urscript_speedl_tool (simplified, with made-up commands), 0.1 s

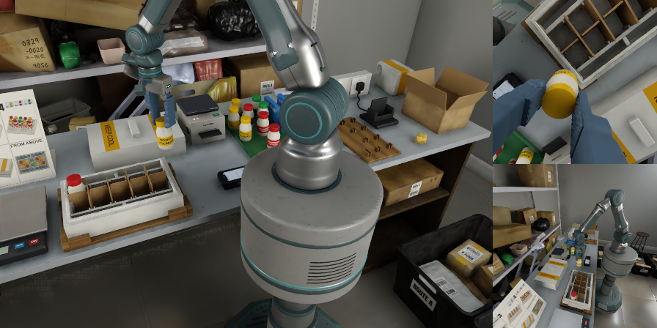R -261 551 995, 0 100 1, -86 0 51, 37. Base. Camera 790, 1 58 81, 100 -1 0

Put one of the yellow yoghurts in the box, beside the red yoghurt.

speedl(in_tool([0.215, 0.123, -0.002, 0.00, 0.00, 0.00]), a=5)
rq_move(171)
set_base([0.000, 0.000, 0.00])
